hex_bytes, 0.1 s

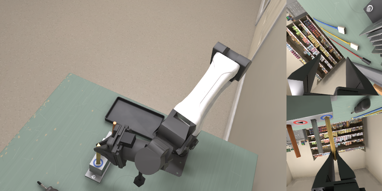R -18 698 361, -91 25 34, -35 2 -94, 11. L -180 729 -47, -69 50 53, -16 61 -78, 75. Camera 845, 11 78 62, 99 -15 0

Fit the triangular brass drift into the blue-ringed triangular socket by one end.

8458048148057FB7F5FDF800800800800800800000
